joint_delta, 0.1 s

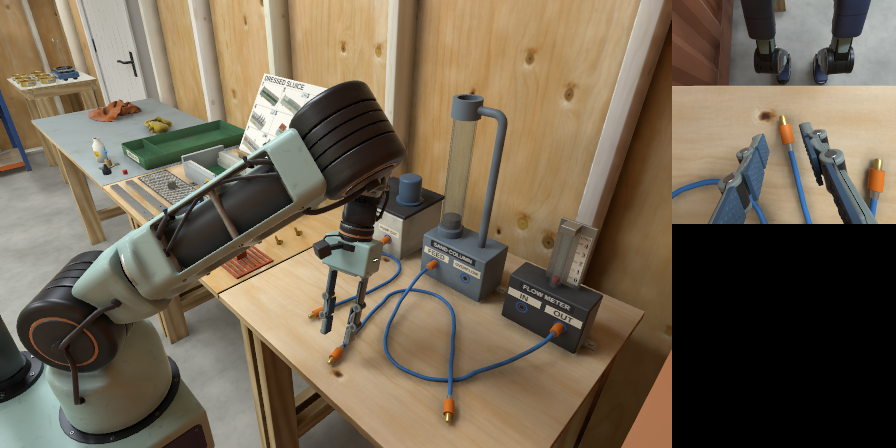R joints 44 55 60 109 -50 73 -154, 404 -23 75, -33 -9 -94, -27 96 0, 40. Torso joints 376. Base. Camera -15 -490 670, 58 64 -50, 74 -67 -2

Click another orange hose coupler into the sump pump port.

R497506494500495495502500 B500500500
